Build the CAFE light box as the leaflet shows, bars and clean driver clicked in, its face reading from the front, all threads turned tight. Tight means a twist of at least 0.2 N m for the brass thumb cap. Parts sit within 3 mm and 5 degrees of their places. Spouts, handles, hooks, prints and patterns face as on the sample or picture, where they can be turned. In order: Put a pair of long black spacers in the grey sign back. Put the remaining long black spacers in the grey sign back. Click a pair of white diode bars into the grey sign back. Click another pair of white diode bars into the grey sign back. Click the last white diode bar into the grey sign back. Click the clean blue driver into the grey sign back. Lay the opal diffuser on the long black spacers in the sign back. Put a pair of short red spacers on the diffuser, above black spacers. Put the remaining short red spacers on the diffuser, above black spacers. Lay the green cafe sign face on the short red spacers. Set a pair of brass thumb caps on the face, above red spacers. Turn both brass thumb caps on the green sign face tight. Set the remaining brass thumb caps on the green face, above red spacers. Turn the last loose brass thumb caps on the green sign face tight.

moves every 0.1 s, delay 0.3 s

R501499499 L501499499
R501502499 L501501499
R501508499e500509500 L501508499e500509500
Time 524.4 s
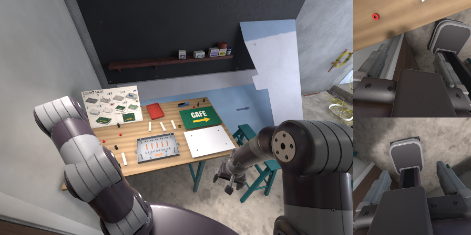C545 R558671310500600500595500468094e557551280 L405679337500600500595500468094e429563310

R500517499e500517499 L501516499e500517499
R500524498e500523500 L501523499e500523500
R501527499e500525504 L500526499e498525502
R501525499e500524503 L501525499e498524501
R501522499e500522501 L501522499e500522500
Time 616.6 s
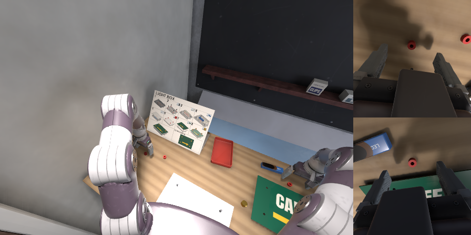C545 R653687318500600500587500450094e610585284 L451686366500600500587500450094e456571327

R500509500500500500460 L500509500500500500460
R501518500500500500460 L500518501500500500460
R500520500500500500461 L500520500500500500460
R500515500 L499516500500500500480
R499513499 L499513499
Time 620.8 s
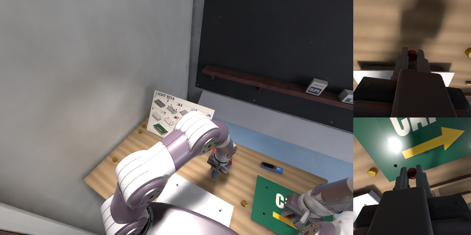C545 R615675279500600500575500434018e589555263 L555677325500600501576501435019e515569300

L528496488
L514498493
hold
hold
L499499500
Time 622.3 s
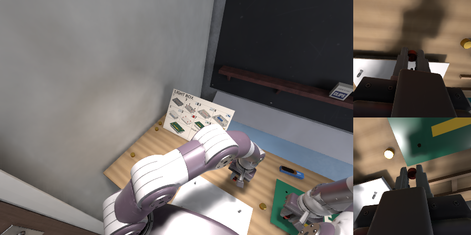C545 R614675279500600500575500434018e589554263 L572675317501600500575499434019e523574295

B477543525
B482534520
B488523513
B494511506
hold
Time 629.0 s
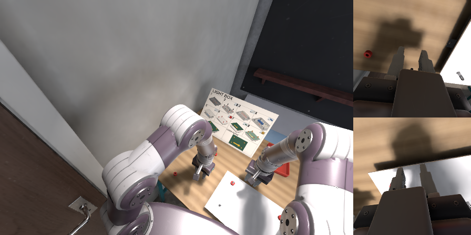C545 R590680321500600499575500434032e574564290 L527682328501600500575499434032e500563305

R470505546 L452511510
R470505546 L465514506
R471506545 L480516503
R472508544 L492511501
R474510541501500500500
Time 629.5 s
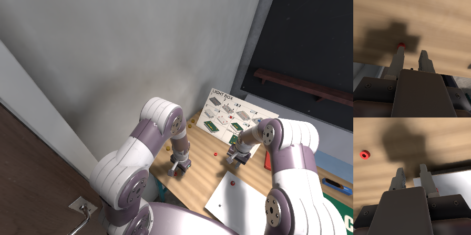C545 R575683345500600500575500434032e565573302 L502686333501600500575499434032e488565312

R481514529
R489516516
R496511506
R499504502
hold
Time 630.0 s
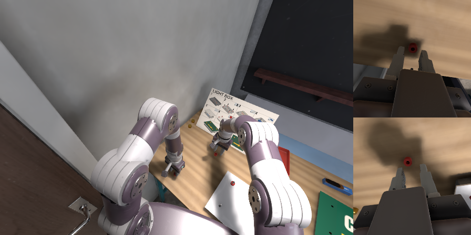C545 R563688364500600499575499434032e559587311 L498690334500600500575500434032e488567314

hold
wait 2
R501499499
R502499499 L501499499
hold
hold
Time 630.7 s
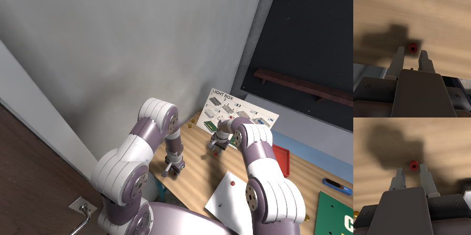C545 R562690365500600500575500434032e559588312 L498690334500600500575500434032e488567314

hold
R501505497500500500503 L501505499501500500503
R501510496 L502510498
R501511496 L501510498
R501508499 L501508499500500499500
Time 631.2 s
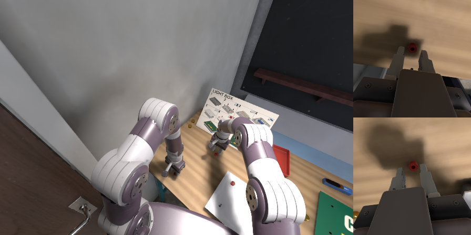C545 R563691365500600500575500434035e559588312 L499691334500600500575500434035e489567314

R500509499 L500509499
R499510499 L500510499
R499508499 L500507499
R500504499 L500504499
hold
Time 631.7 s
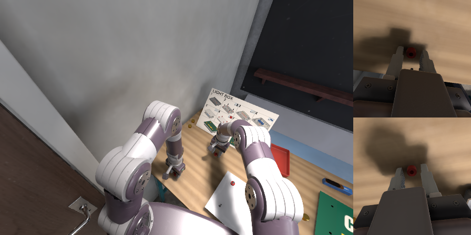C545 R563697364500600500575500434035e559592313 L499697334501600500575500434035e491572317

L500500499
hold
hold
R500499499500500500479 L500499499500500500479
hold
hold
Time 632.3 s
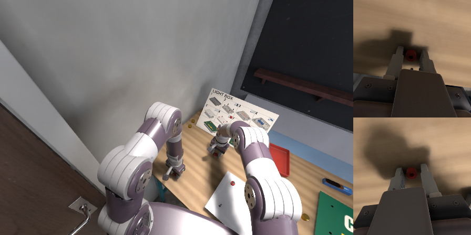C545 R563698364500600500575500434035e559593313 L499698334501600500575500434035e491573318

hold
R501493498 L501493499500500500492
R502482495500499500494 L503483499
R506475483 L514474499500498500500
R511475466500498500500 L529471498500495500500
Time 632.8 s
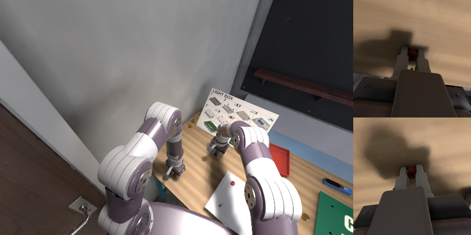C545 R563697364500600500575500434018e559592313 L499697333501600500575500434019e491572317

R516478453500496500500 L542472498500493501500
R518482448499495500500 L549474498500491500500
R519485446499494500500 L550477498500491499500
R518486446498494500500 L550478498499491499500
R518486446499494500500 L544481498499493499500
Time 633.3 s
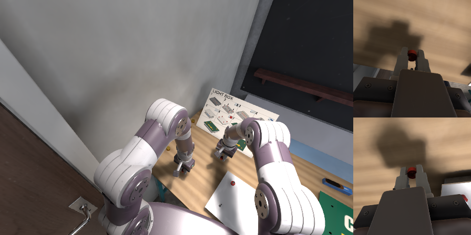C545 R569686347500600501578501438018e563575303 L515683333500600501581501441019e496564308

R518486447499493500500 L534485499500496499500
R518486446499494500500 L521491499
R517486447498495499500 L509495499
R515488453499496499500
R511490463
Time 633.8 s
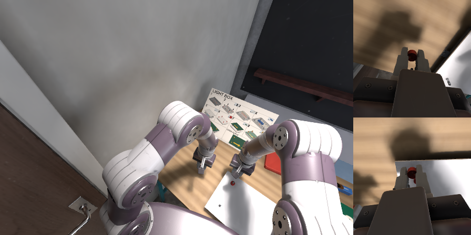C545 R578679320499600501585501447018e569561287 L535675333500600501587500450019e503562304

R507493477
R503497489
L499500500
R499500499499500500500
hold
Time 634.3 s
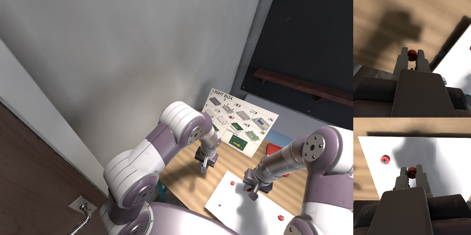C545 R584675304500600501587500450018e571554277 L535675333501600501586500450019e503562304

hold
hold
B499500499
B492497493
B478492481
B463487468
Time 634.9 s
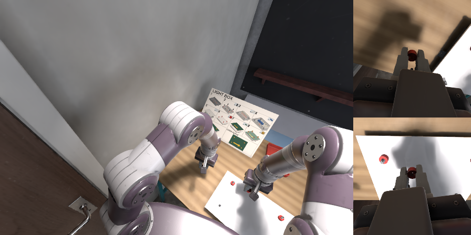C545 R584675304500600500587500450018e571555277 L535675333501600501586500450019e503562304

B452484459
B447483455
B449484457
B457486463
B470490474
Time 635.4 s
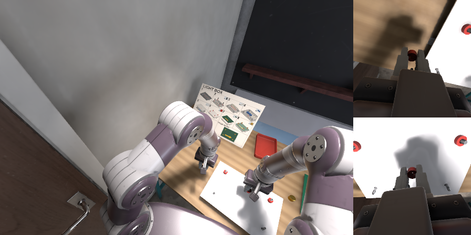C545 R584675303500600500587500450018e571554272 L535675332501600501586500450019e504562300

B486495487
L499501504499500500500
L499501504
hold
hold
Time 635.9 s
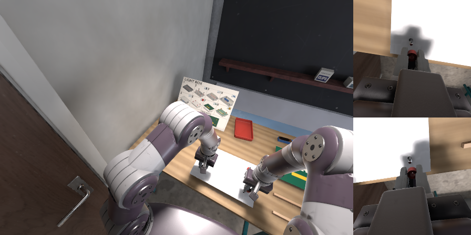C545 R584675305500600501587500450018e571555280 L535674334501600501586500450019e503563307

hold
hold
hold
hold
R499499502 L500500502
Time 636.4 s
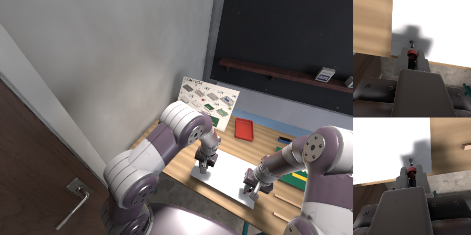C545 R584675304500600500587500450018e571555278 L535675333501600500586500450019e503562304

R500499503 L500500503
L500499503
R499499501 L499499501
hold
hold
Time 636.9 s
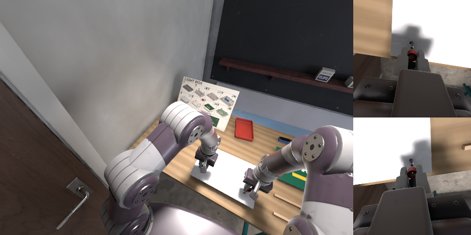C545 R584675305500600500587500450018e571555278 L536675334500600500586500450019e503563305

hold
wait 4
R498508499 L499507498
R498515498 L499514498
R499513498 L499514499
R500507499 L500508499
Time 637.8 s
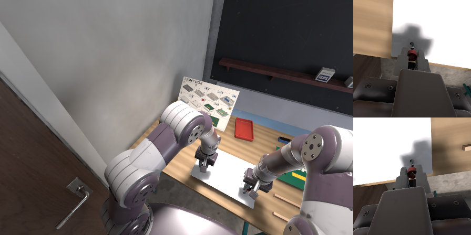C545 R584675305500600500587500450018e572556279 L536675334501600500586500450019e504564305

R499503499 L499503499
R499502499 L499502499
R499503499 L499503499
R499504500 L500504499
R499503499
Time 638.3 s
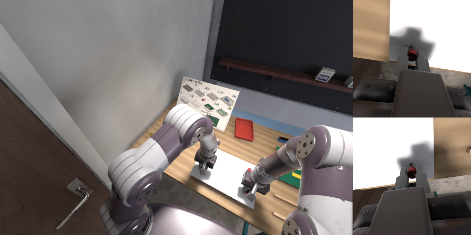C545 R584681305500600500587500450018e573559282 L535680334500600500586500450019e505566306

L499500499
hold
hold
hold
hold
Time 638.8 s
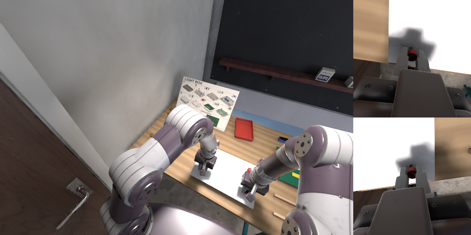C545 R584682305500600500587500450018e573560282 L536682333501600500586500450019e506567306

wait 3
R499506499 L498507499
R499513499 L498513499
R499513499 L499513499
R499509499 L499510499
hold
hold
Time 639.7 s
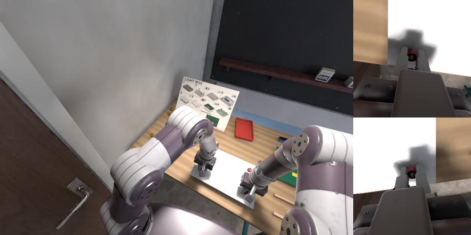C545 R584686305500600500587500450018e574563285 L535686334501600500586500450019e507570308

L499500499
hold
R499499499
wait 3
R499499499500500500514 L498500499500500500513
hold
hold
L500499500
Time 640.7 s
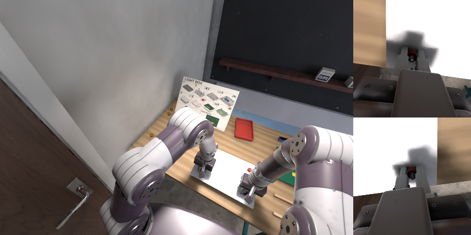C545 R584687305500600500587500450018e575563285 L535687334501600500586500450019e508571308

hold
R499490500 L500489500
R500479500 L500477499
R512475497 L511473494500499499500
R527479493501499501500 L527477487499498499500
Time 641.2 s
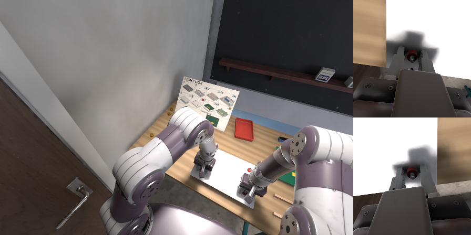C545 R584686305500600500587500450032e574562284 L535686333500600500586500450032e507570308

R541488491501497502500 L542485483498497497500
R548498490502496503500 L549495480497495496500
R550504489502495504500 L551500479496494494500
R549505489503495505500 L551501478496493494500
R549505490503494504500 L551501479496493494500
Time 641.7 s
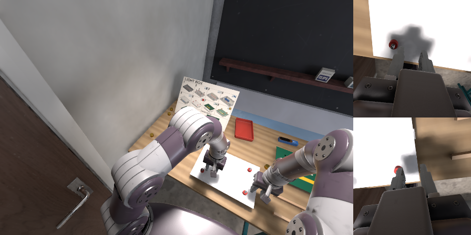C545 R599678302497600502588504453032e582558277 L551676328504600498589496454032e511567302

R549505489503494504500 L550502478496493493500
R550505489503494504500 L550502479496494494500
R549505489504495503500 L549501479496495495500
R549506490503495503500 L541501483497497496500
R548506490502496502500 L529501487
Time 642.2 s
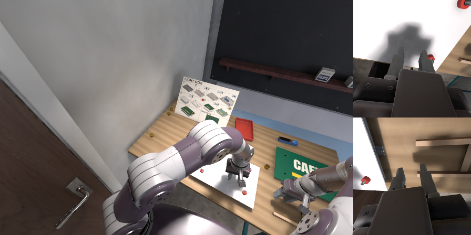C545 R625681297487599507592515463032e600566271 L577677316514599492593484465032e522575298

R540504491502498501500 L515501493500499498500
R529503493501499500500 L505500497
R515501496 L499499499
R505500498
hold
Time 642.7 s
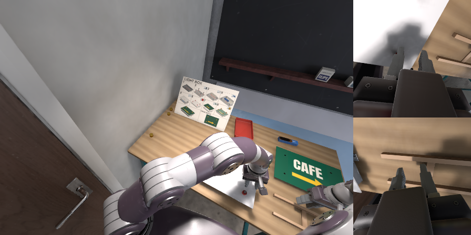C545 R646683292482598510593520469032e613576267 L590678311517598491593480469032e528581295

hold
hold
B504498498
B513495495
B525490491
B535486486
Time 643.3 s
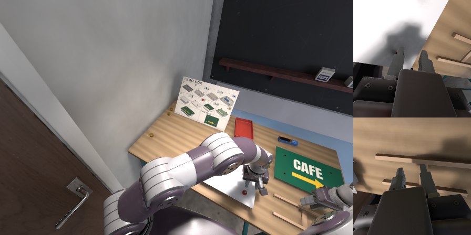C545 R648684292482598510593520469032e614577267 L591678311518598490593480469032e528581295

B545482482
B552479480
B558477478
B561475476
B562474475
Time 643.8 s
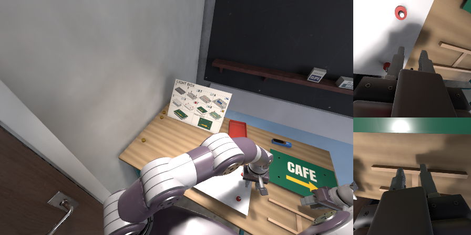C545 R649684292483598510593520469032e617578269 L591678311518598491593480469032e531581298

B561474475
B559476477
B554478479
B547481481
B539484484
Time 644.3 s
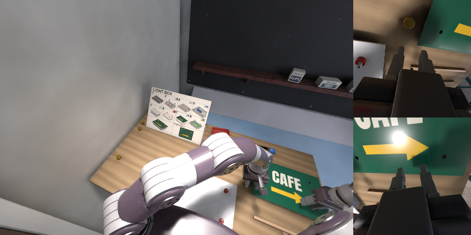C545 R648684291482598510593520469032e616577268 L591678311518598490593480469032e530581297

B529488489
B518493493
hold
hold
hold
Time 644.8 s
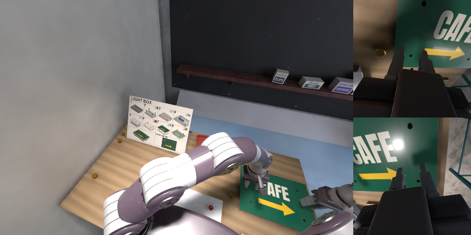C545 R648684291482598510593520469032e613577265 L590678310518598490593480469032e527581294

hold
hold
hold
hold
hold
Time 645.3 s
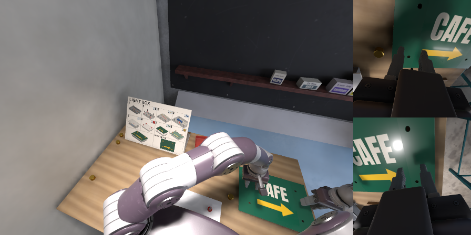C545 R648683292483598510593520469032e614577267 L591678311518598491593480469032e528581296

hold
hold
R499499500500500500540 L499499500500500500540
R499499500500500500540 L499499500500500500540
R499499499500500500540 L499499499500500500540
